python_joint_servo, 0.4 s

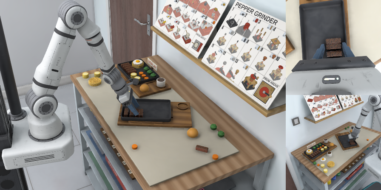R joints -19 22 138 -111 18 143, 499 79 919, 49 -14 -86, -28 -96 -1, 59. Torso joints 519. Base. Camera 180 -1333 1968, 20 81 -55, 97 -24 0
arm.servo_j([-0.325, 0.384, 2.412, -1.929, 0.316, 2.489])
arm.gripper.move(0.059)
torso.move(0.519)
base.move(0.000, 0.000, 0.000)

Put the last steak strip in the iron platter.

arm.servo_j([-0.241, 0.253, 2.367, -1.276, 0.218, 1.661])
arm.gripper.move(0.062)
